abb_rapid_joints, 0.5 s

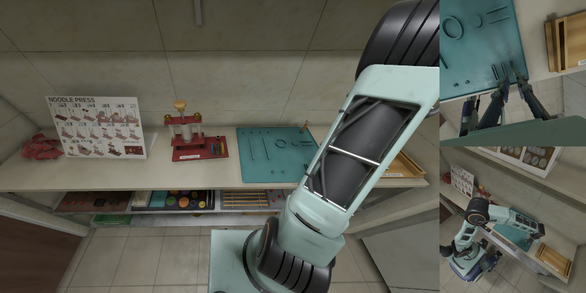R joints 24 28 -27 99 15 57 -59, 382 -347 116, 0 1 -100, 4 -100 -1, 20. Torso joints 282. Base. Camera -2 136 616, 65 1 -76, 2 -100 0
MoveAbsJ [24.2,28.0,-26.8,98.8,15.1,56.9,-58.7], vmax, fine, tool0;
g_MoveTo 20.0;
Set_torso [282.4];
Set_base [0.0,0.0,0.0];

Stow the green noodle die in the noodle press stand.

MoveAbsJ [24.8,29.5,-26.3,100.2,15.8,53.8,-59.5], vmax, fine, tool0;
Set_base [-0.1,-0.1,0.0];
